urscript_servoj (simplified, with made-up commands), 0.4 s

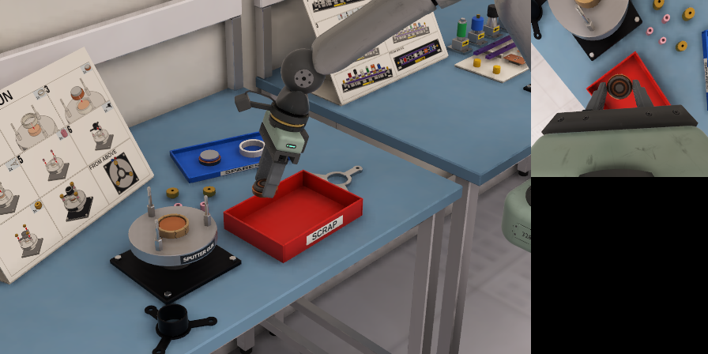R joints 30 27 -8 98 10 37 -15, 518 -347 977, 27 -16 -95, -50 -87 0, 47. Torso joints 494. Base. Camera 1445 669 1810, -58 -63 -51, -73 68 -2
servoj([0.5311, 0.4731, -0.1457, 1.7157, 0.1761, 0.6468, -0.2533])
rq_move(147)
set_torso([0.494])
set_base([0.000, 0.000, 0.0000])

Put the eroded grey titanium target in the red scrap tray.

servoj([0.5611, 0.4967, -0.1239, 1.8149, 0.2015, 0.5289, -0.2990])
rq_move(170)
set_base([0.000, 0.000, 0.0003])
